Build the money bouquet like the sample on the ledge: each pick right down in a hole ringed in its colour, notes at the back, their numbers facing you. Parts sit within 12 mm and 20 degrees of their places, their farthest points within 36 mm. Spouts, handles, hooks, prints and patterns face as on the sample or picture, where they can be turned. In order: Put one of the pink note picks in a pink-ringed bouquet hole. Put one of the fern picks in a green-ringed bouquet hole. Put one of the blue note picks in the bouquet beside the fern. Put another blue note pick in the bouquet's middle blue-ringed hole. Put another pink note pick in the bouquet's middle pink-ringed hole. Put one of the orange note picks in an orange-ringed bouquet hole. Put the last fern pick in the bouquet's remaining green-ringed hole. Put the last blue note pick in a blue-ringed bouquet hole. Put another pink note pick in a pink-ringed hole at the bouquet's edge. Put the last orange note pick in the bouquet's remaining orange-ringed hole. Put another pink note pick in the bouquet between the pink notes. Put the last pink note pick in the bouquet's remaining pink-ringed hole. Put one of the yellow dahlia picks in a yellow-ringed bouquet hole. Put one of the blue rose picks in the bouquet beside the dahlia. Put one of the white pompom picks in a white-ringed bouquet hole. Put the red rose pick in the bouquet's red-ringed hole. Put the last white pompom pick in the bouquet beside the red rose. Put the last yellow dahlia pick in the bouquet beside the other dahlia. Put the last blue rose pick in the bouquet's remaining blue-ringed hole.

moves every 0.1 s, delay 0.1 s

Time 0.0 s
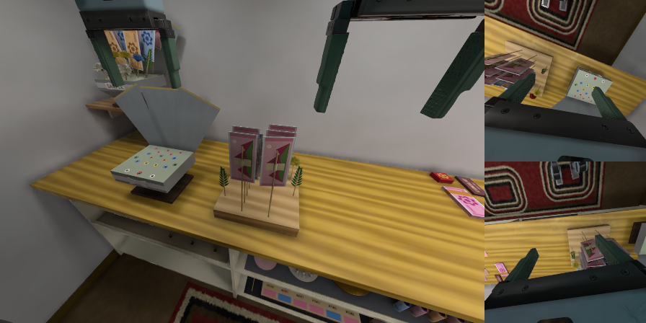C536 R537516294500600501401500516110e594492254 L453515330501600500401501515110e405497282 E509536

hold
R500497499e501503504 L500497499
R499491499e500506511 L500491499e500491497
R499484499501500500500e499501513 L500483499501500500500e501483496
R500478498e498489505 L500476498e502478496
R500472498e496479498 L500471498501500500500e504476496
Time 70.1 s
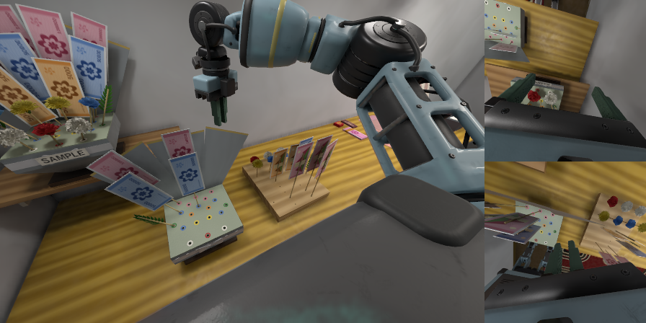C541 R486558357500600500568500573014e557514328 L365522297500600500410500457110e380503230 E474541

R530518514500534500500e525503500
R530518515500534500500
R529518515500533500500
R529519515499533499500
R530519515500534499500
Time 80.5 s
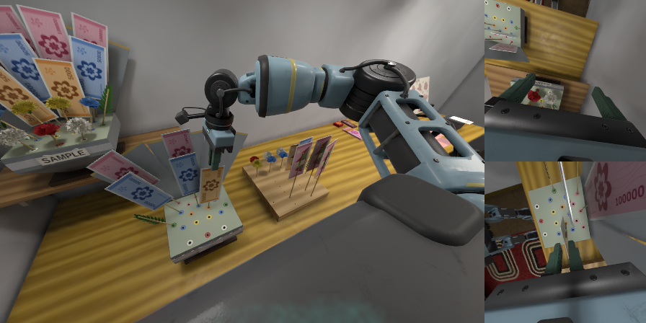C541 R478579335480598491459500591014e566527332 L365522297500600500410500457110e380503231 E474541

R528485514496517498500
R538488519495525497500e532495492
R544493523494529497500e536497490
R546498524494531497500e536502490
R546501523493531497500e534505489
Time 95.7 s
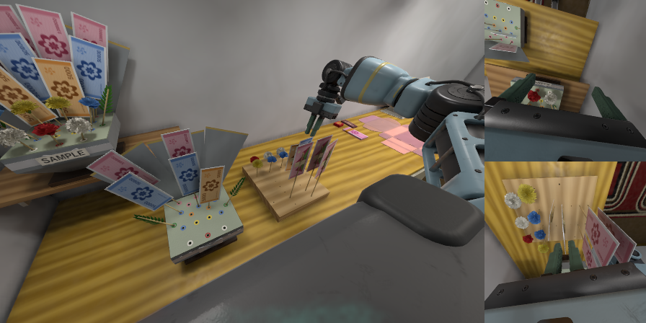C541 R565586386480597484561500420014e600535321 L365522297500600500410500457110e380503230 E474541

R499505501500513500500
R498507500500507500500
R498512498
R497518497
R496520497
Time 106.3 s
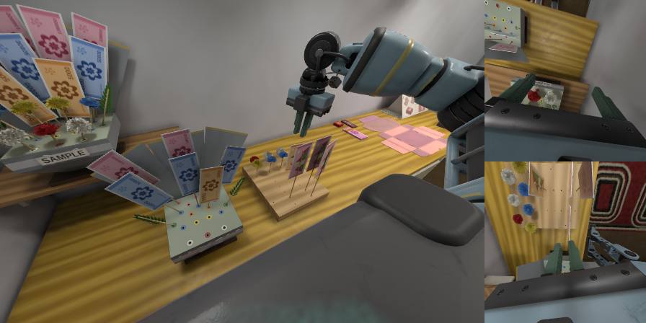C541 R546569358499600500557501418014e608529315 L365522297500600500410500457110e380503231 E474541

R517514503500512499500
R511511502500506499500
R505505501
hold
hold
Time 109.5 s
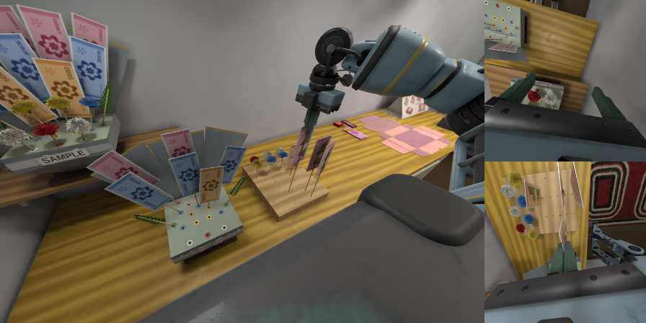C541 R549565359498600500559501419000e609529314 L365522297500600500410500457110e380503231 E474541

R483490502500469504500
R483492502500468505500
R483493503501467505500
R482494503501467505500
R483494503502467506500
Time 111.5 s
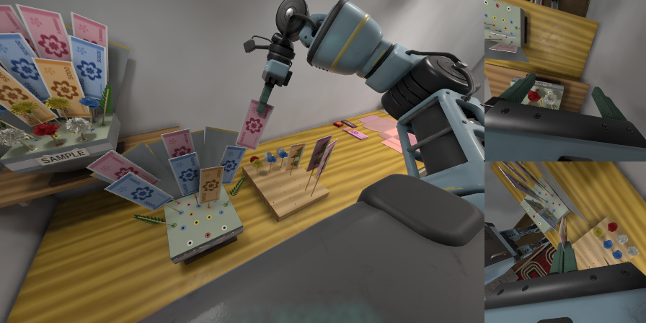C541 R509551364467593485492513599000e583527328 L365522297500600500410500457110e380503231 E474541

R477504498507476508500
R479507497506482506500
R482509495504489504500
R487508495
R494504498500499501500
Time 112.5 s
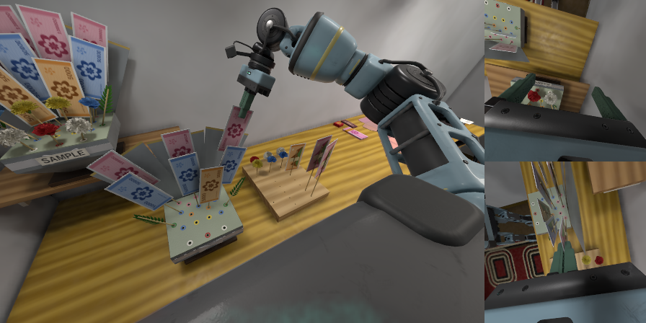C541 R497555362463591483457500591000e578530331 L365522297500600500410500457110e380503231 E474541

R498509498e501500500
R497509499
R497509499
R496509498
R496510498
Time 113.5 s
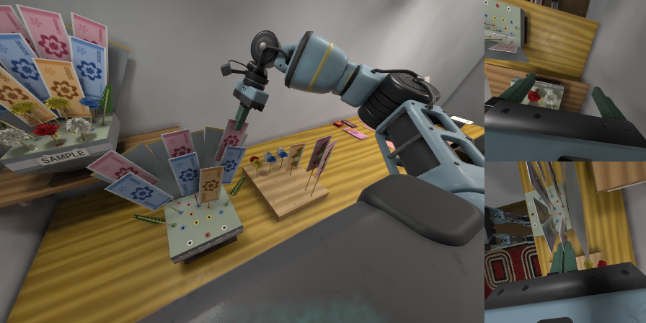C541 R493566360463591483458499591000e578534331 L365522297500600500410500457110e380503231 E474541

R495512498
hold
hold
hold
R499503499500500499513
hold
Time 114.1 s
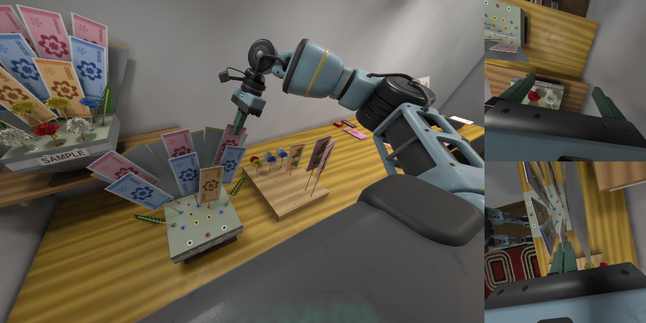C541 R492568360463591483458500591001e577535332 L365522297500600500410500457110e380503231 E474541

hold
hold
R502494501
R506484503
R509479504
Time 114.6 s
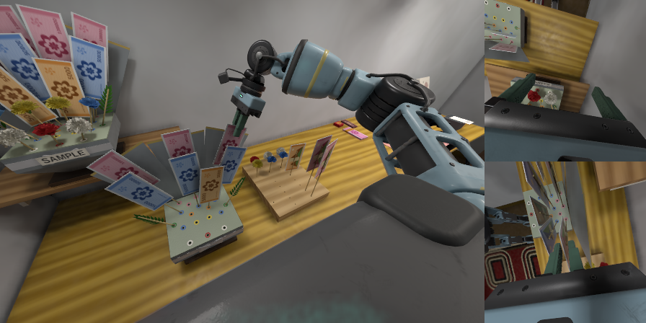C541 R493567360463591483458500591014e577534332 L365522297500600500410500457110e380503231 E474541

R509481505500501500500
R511485506498504499500
R514486507497509497500
R517489509495515495500
R519495510493521493500
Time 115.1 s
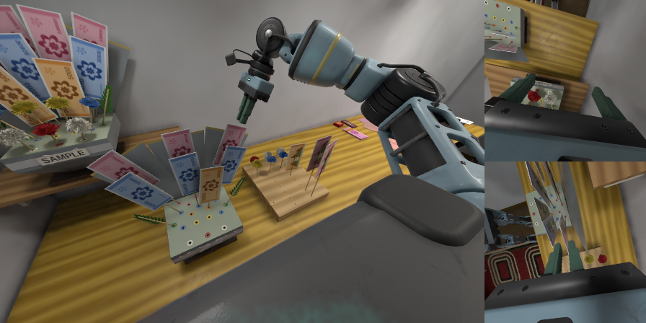C541 R499557363464592484467504594014e579530330 L365522297500600500410500457110e380503231 E474541

R521501511492526492500e508493496
R522506511492529492500
R521508511492531492500
R521509511492531491500
R521511510492531491500
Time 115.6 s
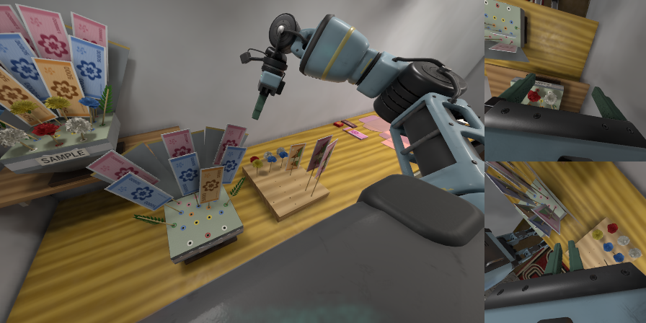C541 R511559369470594486520520596014e584528328 L365522297500600500410500457110e380503230 E474541

R520512510493531492500
R520512510493531492500
R520512510494532493500
R520513510494532493500e507499497
R519514510495531493500
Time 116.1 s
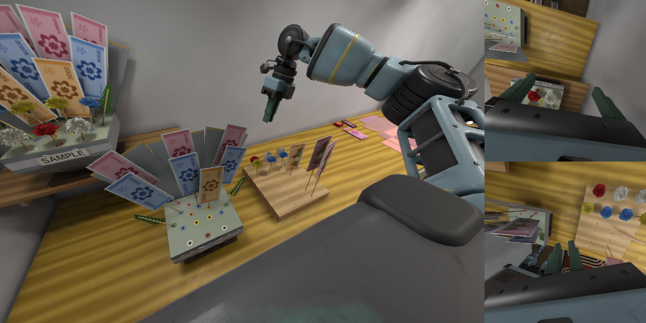C541 R521565374476596489569525568014e587529327 L365522297500600500410500457110e380503230 E474541

R519513510495532493500
R519513510495532493500
R520514510496532493500
R519514510497532493500
R520513510497532493500
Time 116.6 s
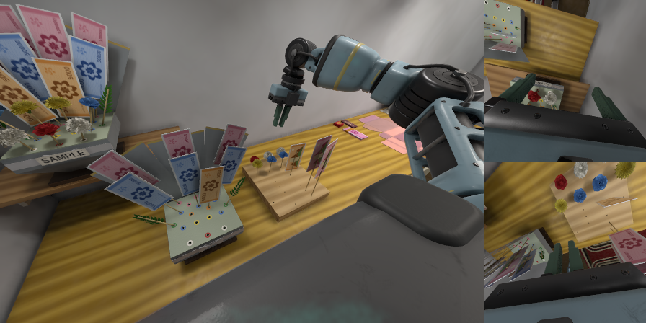C541 R533573380484598493598517507014e591530326 L365522297500600500410500457110e380503230 E474541

R520513510497532494500
R519514510498532495500e504500498
R519514510499533495500
R520514510499533495500
R521516510499532495500
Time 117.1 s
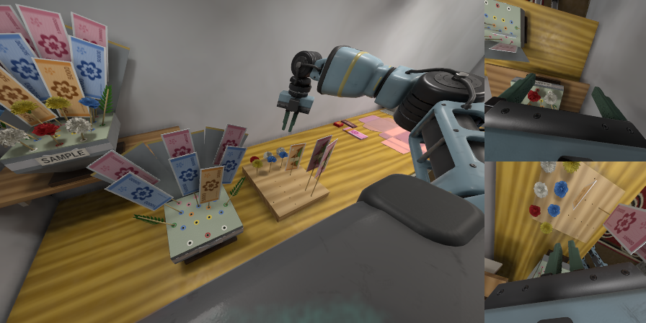C541 R542580385490599496588507453014e592531325 L365522297500600500410500457110e380503230 E474541

R521516510500532495500
R521517511500532495500
R522520511500530496500
R521522511501527496500
R519521509501520497500
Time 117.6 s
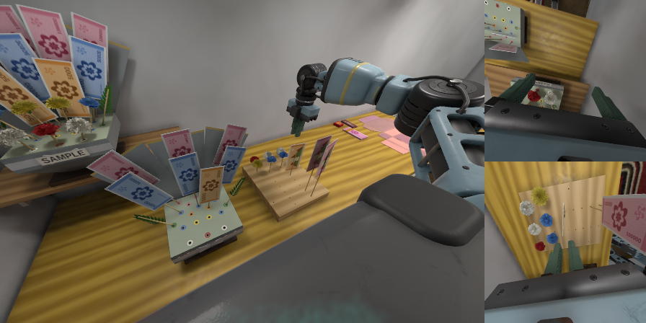C541 R555591391498600499540500408014e594535325 L365522297500600500410500457110e380503231 E474541

R513519507501511499500
R508513504501505499500
R503505502
R501501500500500500500
hold
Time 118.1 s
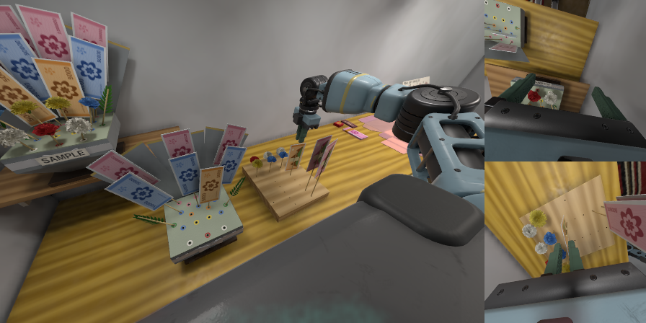C541 R560598394500600500525500403014e594537325 L365522297500600500410500457110e380503231 E474541

R500500500
R500503500
R500508500
R500515500
R500520500
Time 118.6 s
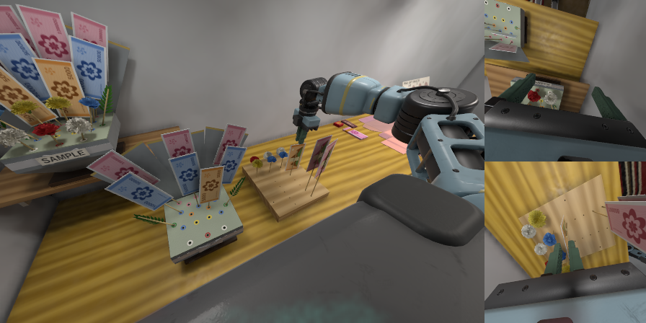C541 R560600394500600500525500403014e594538325 L365522297500600500410500457110e380503231 E474541

R501521499e499504501
R500518499
R500511499
R500506499
hold
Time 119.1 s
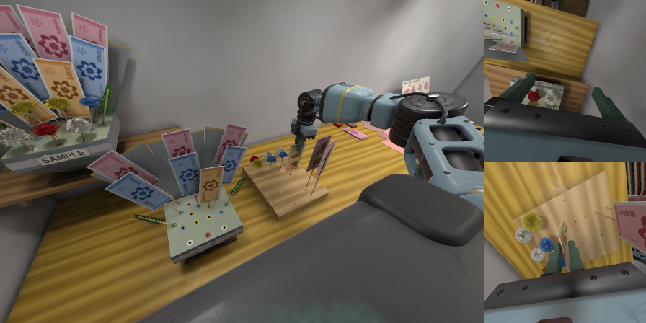C541 R561609394500600500525500403014e594541326 L365522297500600500410500457110e380503231 E474541

hold
hold
R500499500500500500486
hold
R500500500
hold
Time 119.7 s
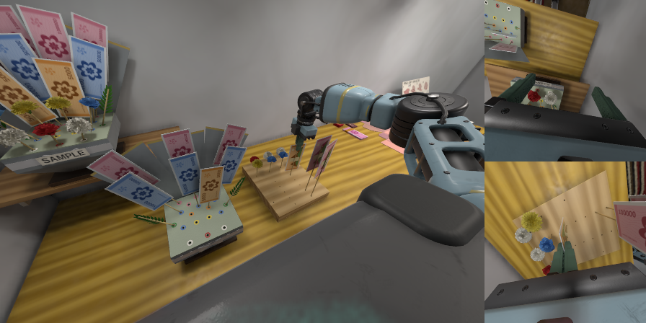C541 R561609394500600500525500403001e594541326 L365522297500600500410500457110e380503231 E474541

R500499500
R500495500
R500491500
R500488500
R500484500
R500481500
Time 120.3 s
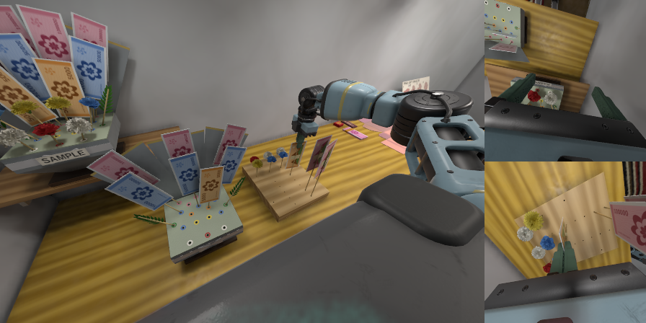C541 R561604394500600500525500403000e594539325 L365522297500600500410500457110e380503231 E474541

R500478500
R499476499500499500500
R496475495500495500500
R490477488500490499500
R483479479501482499500
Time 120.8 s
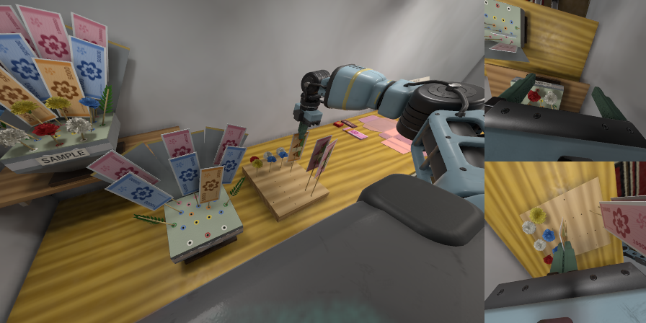C541 R559592392500600500531500405000e595535325 L365522297500600500410500457110e380503231 E474541

R476481469501473498500
R471484462500468498500
R469487460500466498500e505491495
R469489460499466497500
R469491460499466497500
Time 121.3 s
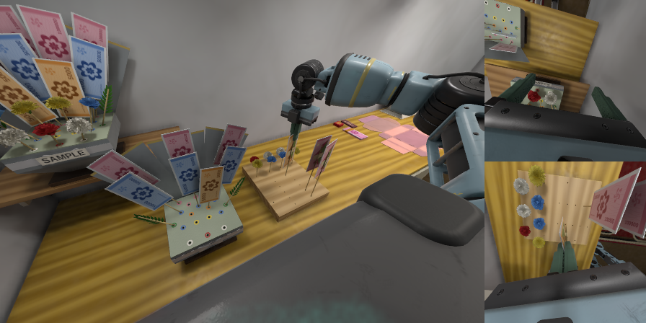C541 R545583374504600503576499435000e600531321 L365522297500600500410500457110e380503231 E474541

R468491460499466498500
R469492460498467498500
R468492461498467497500
R468492461498467497500e483487506
R468492461497466497500
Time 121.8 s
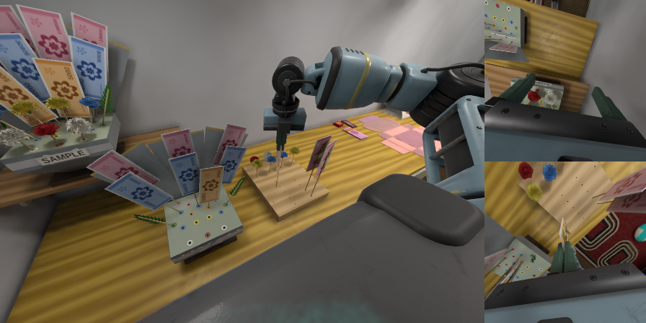C541 R526578349507600506600493501000e594526323 L365522297500600500410500457110e380503231 E474541

R468492462497466497500
R467492464497467497500
R465492466497467497500
R461493470496467497500e461488509
R457493474496467497500e456488508
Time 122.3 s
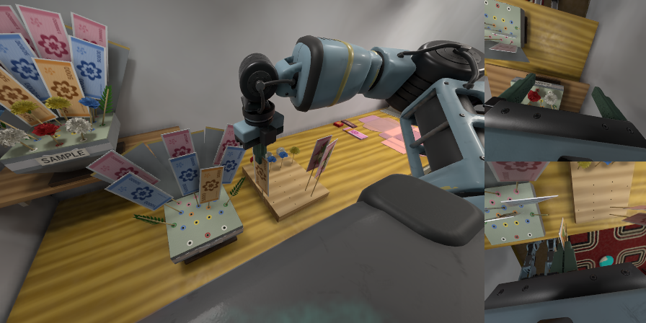C541 R506573330510599506578488561000e577519327 L365522297500600500410500457110e380503231 E474541

R454493479496467498500e451490506
R451493483496467498500e448494504
R449494487495466497500e445497502
R448494489495467497500
R448495490495468497500
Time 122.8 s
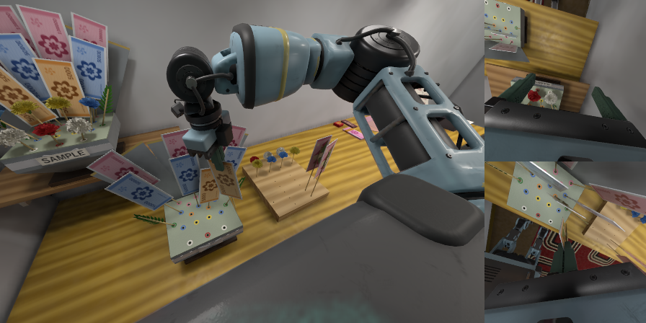C541 R482570322513599505531491595000e554516329 L365522297500600500410500457110e380503231 E474541

R447494492496467497500
R449497494496468497500
R451501496496471498500
R457504499498476498500
R467507502500482498500
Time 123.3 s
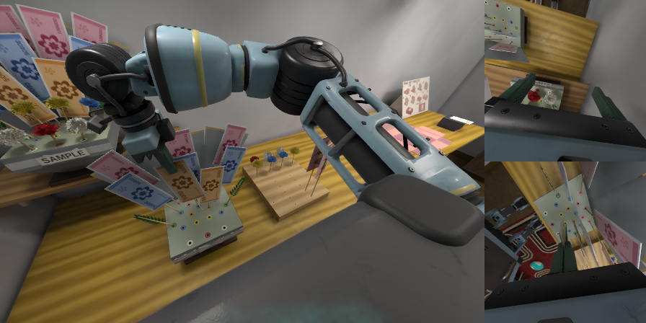C541 R452569318517598506470500595000e519520322 L365522297500600500410500457110e380503230 E474541

R475510503500488499500
R482513501500493500500
R490511500501496500500
R496506500
R499501501500500501500
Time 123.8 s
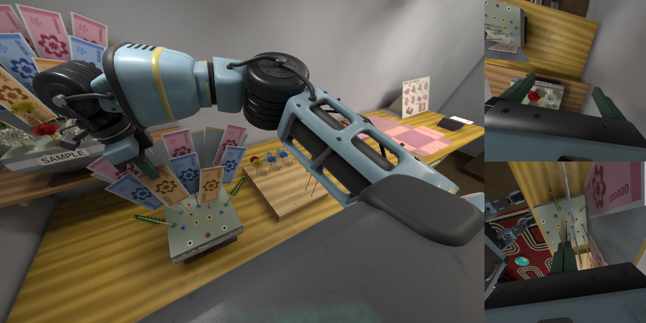C541 R443574318517598508457500590000e511524318 L365522297500600500410500457110e380503230 E474541

hold
hold
R501503500
R502507500
R502510501
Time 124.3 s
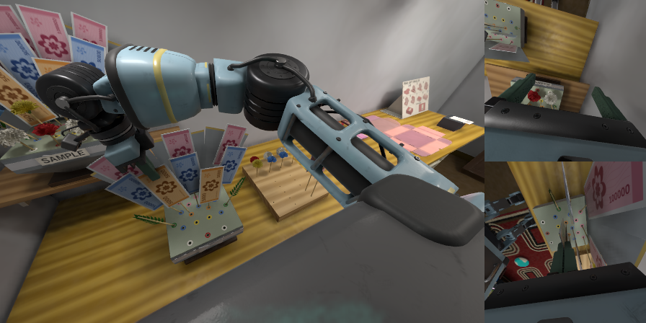C541 R444575318516598508457500590000e511524319 L365522297500600500410500457110e380503231 E474541

R502510501
R502510501
R502510501
R502511501
R502513501
